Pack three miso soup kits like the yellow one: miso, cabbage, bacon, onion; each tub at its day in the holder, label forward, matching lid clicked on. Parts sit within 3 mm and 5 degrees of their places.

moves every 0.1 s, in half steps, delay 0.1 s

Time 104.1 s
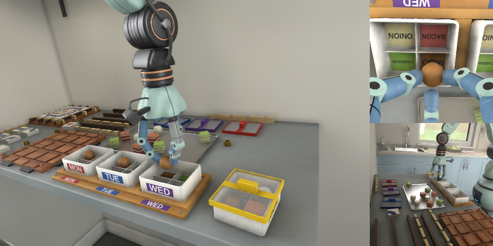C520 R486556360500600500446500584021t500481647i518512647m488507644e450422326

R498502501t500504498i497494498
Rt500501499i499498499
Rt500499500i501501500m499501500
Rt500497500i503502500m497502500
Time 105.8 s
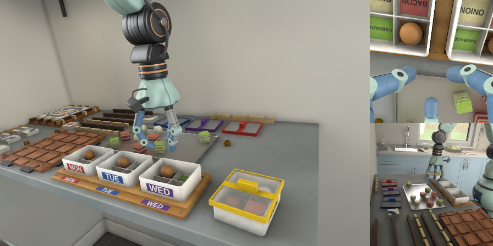C520 R482554376500600500434500575042t500471647i525515646m475514647e449424333

R479516589500472500500
R485516558503480500500
R493510529
R498502510
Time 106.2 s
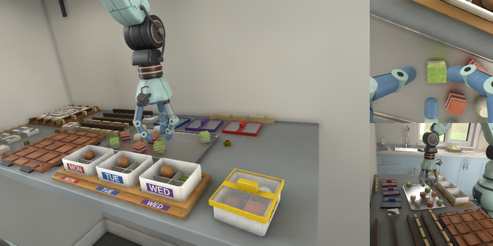C520 R477557395500600499419501559042t500471647i525515646m475514647e449431344

hold
hold
hold
hold
R497512503
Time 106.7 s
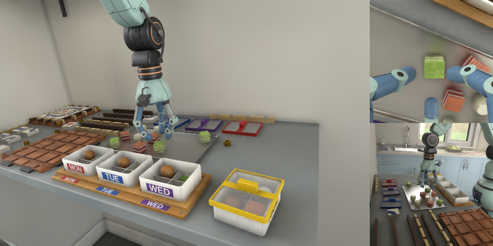C520 R476557397500600500419500558042t500471647i525515646m475514647e449431345

R495524507
R497526505
R500522503
R500514500
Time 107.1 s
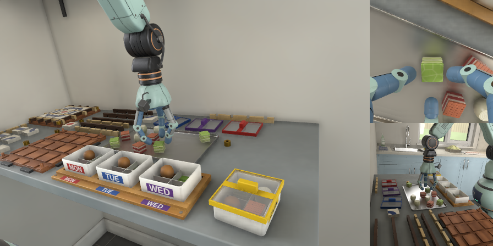C520 R476561398500600500419500558042t500471647i525515646m475514647e450433347

hold
hold
Rt500507500i495497500m505497500
Rt500513500i490494500m510494500
Ri490494500m510494500
